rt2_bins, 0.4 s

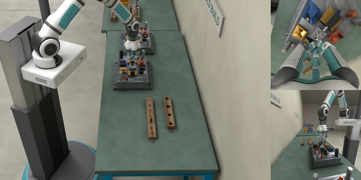R 332 480 1005, 0 0 -100, 98 17 0, 1, tips 0 -9 147, 8 -2 147, 5 7 147, -5 7 147, -9 -3 147. Base. Camera 1019 -1078 2164, -30 71 -64, 92 40 1

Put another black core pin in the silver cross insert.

0 128 129 122 126 130 128 221 128 128 128 128 128 128 128 128 128 128 128 128 128 128 128 128 128 128
